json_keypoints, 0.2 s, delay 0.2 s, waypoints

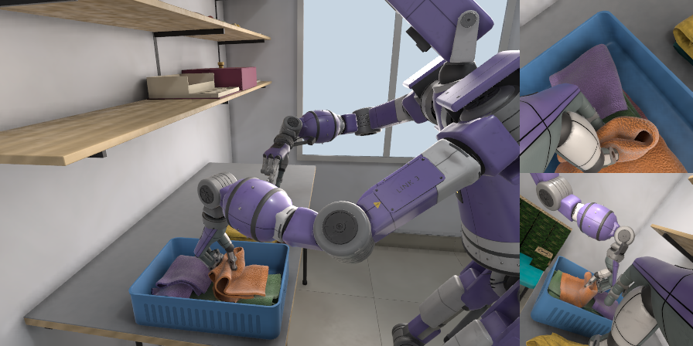R 502 -129 211, 9 40 -91, 20 89 41, 27, tips 15 18 124, 15 77 126, 7 43 75, -10 40 66. L 569 144 86, -47 -7 -88, -88 1 47, 0, tips 15 -35 124, 17 -55 123, 6 -45 63, -11 -43 56. Base. Camera 317 816 569, 22 -92 -32, -97 -23 -3
{"right": {"points": [491.2, -176.4, 320.5, 497.6, -149.9, 201.3, 507.1, -107.8, 220.5], "thumb": [14.5, 17.6, 124.1], "index": [15.1, 76.5, 125.6], "middle": [6.6, 43.2, 74.7], "ring": [-9.9, 40.3, 66.0]}, "left": {"points": [625.1, 153.2, 191.9, 559.8, 144.4, 91.2, 577.4, 144.2, 81.7], "thumb": [15.2, -35.0, 123.7], "index": [16.6, -55.3, 123.5], "middle": [6.1, -44.6, 62.8], "ring": [-10.7, -43.5, 55.5]}, "base": [0.0, 0.0, 0.000]}

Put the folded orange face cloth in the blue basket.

{"right": {"points": [491.0, -176.6, 320.7, 497.4, -149.9, 201.6, 506.9, -108.2, 220.7], "thumb": [14.6, 17.4, 124.1], "index": [15.2, 76.6, 125.6], "middle": [6.6, 43.2, 74.8], "ring": [-9.9, 40.3, 66.1]}, "left": {"points": [626.8, 153.2, 188.2, 562.1, 144.7, 87.1, 579.8, 144.5, 77.7], "thumb": [16.7, -52.1, 117.5], "index": [18.8, -42.2, 118.4], "middle": [6.1, -44.7, 62.8], "ring": [-10.3, -42.8, 55.9]}, "base": [-0.1, -0.1, 0.000]}
